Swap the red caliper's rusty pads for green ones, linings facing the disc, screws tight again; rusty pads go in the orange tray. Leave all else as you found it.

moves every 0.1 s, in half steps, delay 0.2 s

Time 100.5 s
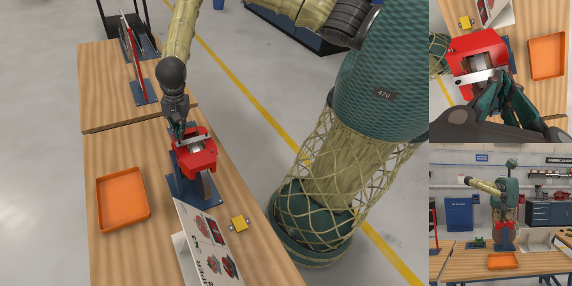C546 R471643401500600500400500494004e495547512

R488498492500400500500
R489498488500400500500e495502489
R491498488500398502500e495502489
R495498485498396502500e495502489
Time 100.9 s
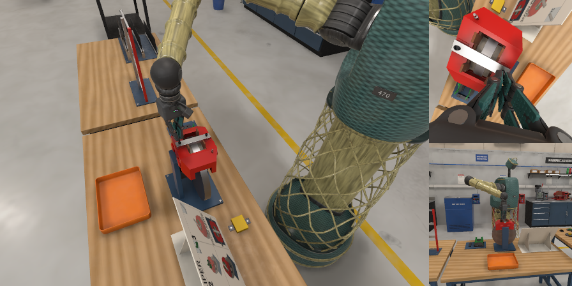C546 R468643399500600500431500428004e494546510

R496498484498394500500e495498489
R498498484500396500500e495498487
R502498483500398500500e495498487
R505498485500396500500e495500489
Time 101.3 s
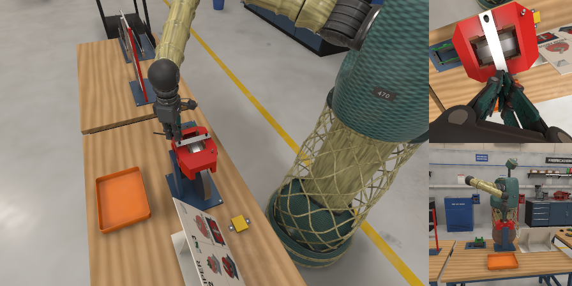C546 R467643397500600500491500400004e493546508

R507498486498396500500
R510498488498396500500
R514498489500392500500
R512498491500404498500
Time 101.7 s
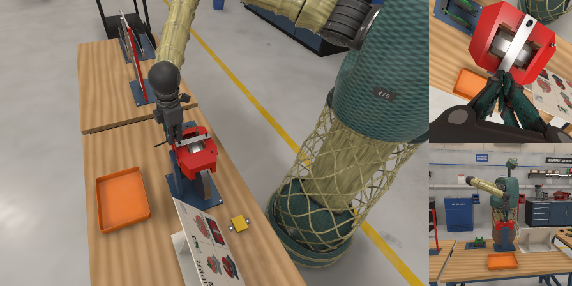C546 R468643394499600500563500422004e492546505

R509492494500444498500
R502486500500496500500
R495488503500550500500
R491494506500588500500
